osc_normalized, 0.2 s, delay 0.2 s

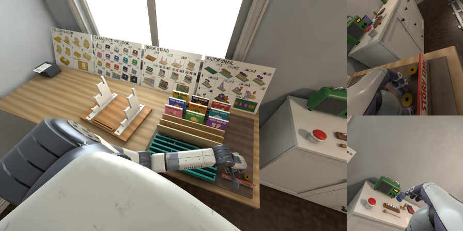R 501 -405 377, 53 0 -85, 85 0 53, 96, tips 15 -12 123, 21 106 124, 4 106 125, -13 107 122, -28 104 102. L 453 -65 28, 0 0 -100, -73 68 0, 30, tips 15 -25 125, 24 -70 125, 6 -69 125, -10 -40 66, -21 -39 59. Base. Head 37 52. Camera 110 44 750, 49 36 -79, 60 -80 0

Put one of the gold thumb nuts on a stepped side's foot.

[0.000, 0.000, 0.000, 0.000, 0.000, 0.000, -1.00, 0.000, 0.000, 0.000, 0.000, 0.000, 0.000, 0.000, 0.000, 0.000, 0.000, 0.000, 0.000, 0.000, 0.000, 0.000, -0.005, -0.001, -0.003, 0.000, 0.000, 0.000, 0.83, -0.001, -0.014, -0.005, 0.000, 0.013, 0.000, 0.000, 0.016, 0.000, 0.000, 0.000, 0.000, 0.000, 0.000, 0.000, 0.000, 0.000, 0.000, 0.000, 0.000]
